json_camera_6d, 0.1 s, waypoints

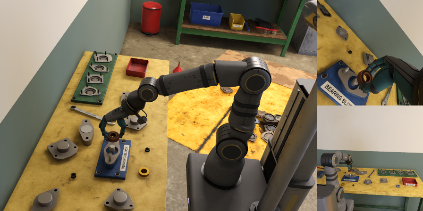R -155 98 1076, -10 81 58, -99 -11 -3, 35, tips 13 14 105, 20 62 105, 5 62 105. Base. Camera 836, 11 -81 -58
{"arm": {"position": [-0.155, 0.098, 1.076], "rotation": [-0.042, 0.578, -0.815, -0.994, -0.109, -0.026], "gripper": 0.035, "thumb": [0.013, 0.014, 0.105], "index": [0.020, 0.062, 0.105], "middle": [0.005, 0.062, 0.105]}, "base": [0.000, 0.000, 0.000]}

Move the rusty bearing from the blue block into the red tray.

{"arm": {"position": [-0.155, 0.097, 1.076], "rotation": [-0.042, 0.577, -0.816, -0.994, -0.108, -0.026], "gripper": 0.020, "thumb": [0.014, 0.033, 0.101], "index": [0.019, 0.052, 0.103], "middle": [0.005, 0.052, 0.102]}, "base": [0.000, -0.057, -0.001]}
